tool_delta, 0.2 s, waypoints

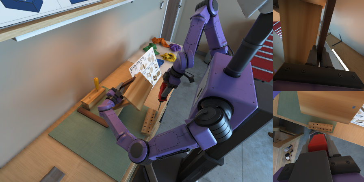R 196 536 560, -26 97 -1, -1 0 100, 46. L -38 642 697, 39 -8 92, -74 -62 26, 16. Base. Camera 874, 6 70 71, 100 -9 0

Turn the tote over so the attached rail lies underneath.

R499499499500500500490 L509503497495505478485 B500500500
